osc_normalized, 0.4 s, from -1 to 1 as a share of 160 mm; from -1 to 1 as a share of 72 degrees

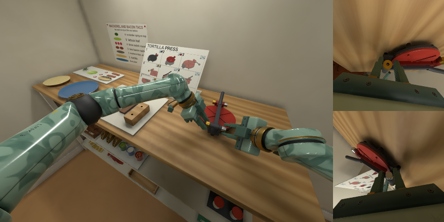R 546 -160 56, 69 42 -59, -70 18 -69, 26. L 569 -77 56, 1 -64 -77, 95 -24 21, 31. Base. Head 11 40. Camera 202 16 404, 76 15 -64, 19 -98 0

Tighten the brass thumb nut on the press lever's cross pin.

[-0.008, 0.002, 0.002, -0.068, -0.259, -0.001, 0.53, -0.002, -0.009, 0.006, 0.063, 0.257, 0.001, 0.44, 0.000, 0.000, 0.000, 0.000, 0.000]
